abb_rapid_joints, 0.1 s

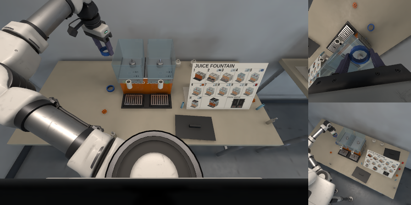R joints -70 106 84 86 74 92 13, 759 229 364, 8 -4 -100, 51 86 1, 57. Torso joints 669. Base. Head 0 58. Camera 239 0 726, 53 0 -85, 0 -100 0
MoveAbsJ [-70.1,105.9,83.7,85.6,73.6,91.9,13.5], vmax, fine, tool0;
g_MoveTo 56.7;
Set_torso [669.1];
Set_base [0.0,0.0,0.0];
Set_head [0.0,57.9];

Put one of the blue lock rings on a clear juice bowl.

MoveAbsJ [-65.1,107.7,85.4,86.4,73.0,89.8,-5.4], vmax, fine, tool0;
g_MoveTo 46.7;
Set_base [0.1,-0.1,0.0];
